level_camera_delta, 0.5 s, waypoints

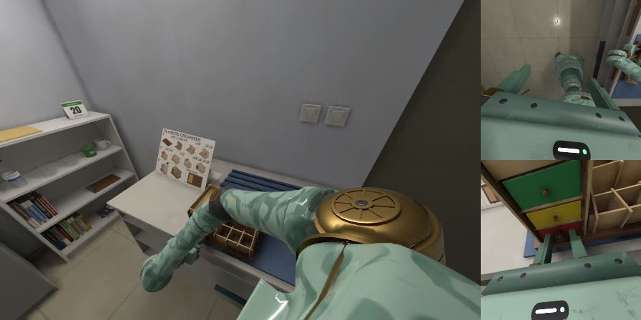R -166 614 383, 36 45 82, 92 0 -40, 32. L -420 202 -34, 0 100 0, 62 0 78, 110. Base. Head -51 33. Camera 662, 0 54 84, 100 0 0

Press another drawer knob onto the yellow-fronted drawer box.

R498470473478509511500 L500500500500500500500 B500500500 E502501
